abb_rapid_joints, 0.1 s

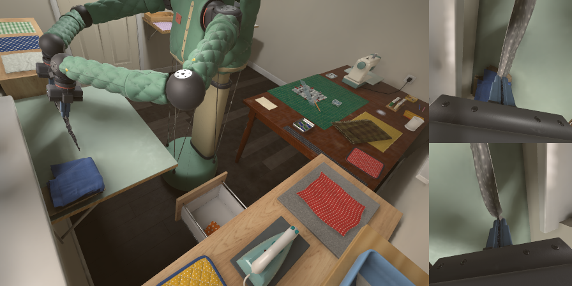R joints 67 32 -76 103 57 -89 -24, 806 -51 1034, 27 0 -96, 96 1 27, 2. L joints 83 41 -97 106 66 -75 -20, 804 143 1035, 27 1 -96, -96 -1 -27, 2. Torso joints 836. Base. Camera 837 1038 1663, -53 -50 -69, -78 61 16
T_ROB_R: MoveAbsJ [67.3,32.1,-76.3,102.8,56.7,-88.7,-23.6], vmax, fine, tool0;
T_ROB_R: g_MoveTo 2.4;
T_ROB_L: MoveAbsJ [83.0,41.4,-96.5,105.9,66.2,-74.8,-20.5], vmax, fine, tool0;
T_ROB_L: g_MoveTo 2.1;
Set_torso [835.8];
Set_base [0.0,0.0,0.0];

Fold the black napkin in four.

T_ROB_R: MoveAbsJ [66.4,32.9,-77.9,104.7,54.0,-87.2,-21.8], vmax, fine, tool0;
T_ROB_R: g_MoveTo 3.3;
T_ROB_L: MoveAbsJ [81.8,42.2,-97.4,108.0,62.2,-73.6,-18.5], vmax, fine, tool0;
T_ROB_L: g_MoveTo 3.0;
